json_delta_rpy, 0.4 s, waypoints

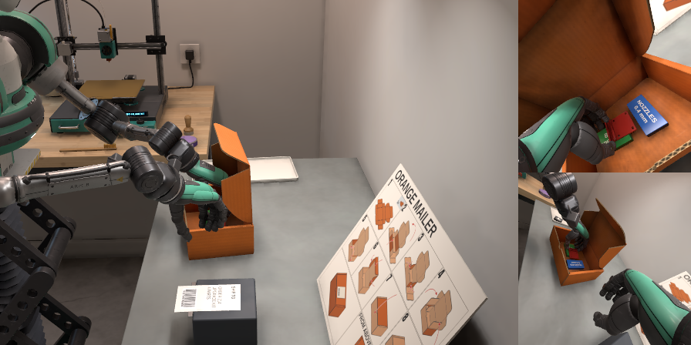R 464 -272 1000, 9 11 -99, 68 72 14, 30, tips 15 24 124, 21 69 126, 5 69 126, -13 70 121, -28 72 109. L 502 0 891, 3 1 -100, -100 -3 -3, 32, tips 15 -21 124, 21 -72 126, 4 -64 124, -13 -63 122, -28 -65 109. Base. Camera 511 -1272 1571, 7 91 -41, 100 -8 -1

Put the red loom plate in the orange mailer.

{"right": {"position": {"x": 0.1, "y": 0.0, "z": 0.0}, "grip": 0.32, "thumb": {"thumb_x": 0.0, "thumb_y": 0.1, "thumb_z": -0.4}, "index": {"index_x": 0.4, "index_y": 0.2, "index_z": -0.8}, "middle": {"middle_x": 0.0, "middle_y": 0.1, "middle_z": 0.0}, "little": {"little_x": -0.7, "little_y": 0.0, "little_z": 0.4}}, "left": {"position": {"x": 0.0, "y": 0.2, "z": -1.2}, "rotation": {"roll": 0.1, "pitch": 0.0, "yaw": 0.0}, "grip": 0.44, "thumb": {"thumb_x": -0.2, "thumb_y": 5.7, "thumb_z": -0.1}, "index": {"index_x": 0.0, "index_y": -5.1, "index_z": -0.1}, "middle": {"middle_x": 0.0, "middle_y": -8.0, "middle_z": 0.5}, "ring": {"ring_x": 0.0, "ring_y": -6.4, "ring_z": 0.0}, "little": {"little_x": 0.0, "little_y": -6.4, "little_z": 0.0}}, "base": {"forward": 0.1, "left": 0.1, "turn_left": 0.0}}
